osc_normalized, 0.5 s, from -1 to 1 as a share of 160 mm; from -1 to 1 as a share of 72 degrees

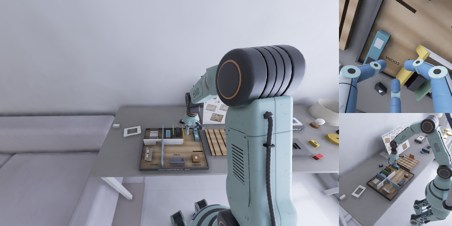R 432 -103 104, 1 -4 -100, 34 94 -4, 36, tips 0 -26 147, 22 13 146, -22 13 147. Base. Camera 50 181 692, 67 -26 -69, -36 -93 0

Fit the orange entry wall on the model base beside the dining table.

[-0.320, -0.657, 0.017, 0.010, 0.005, -0.003, 0.48, 0.000, 0.000, 0.000, 0.000, 0.000, 0.000, 0.000, 0.000, 0.000, 0.000, 0.000, 0.000]
